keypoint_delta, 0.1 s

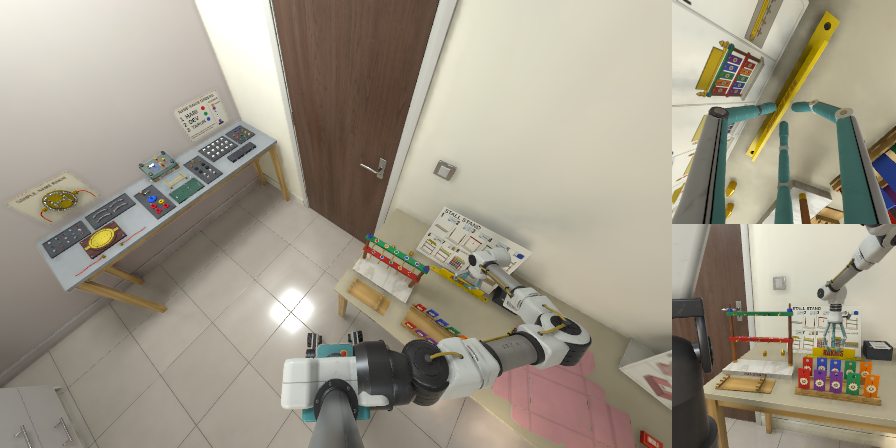R 643 1139 360, 0 100 -1, -61 -1 -80, 27, tips 0 -20 200, 17 10 200, -17 10 200. Base. Camera 1195, -1 85 53, 100 1 0

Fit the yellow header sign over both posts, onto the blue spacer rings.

R500503500503500504498501497t500500500i500500500m500500500 B500500500
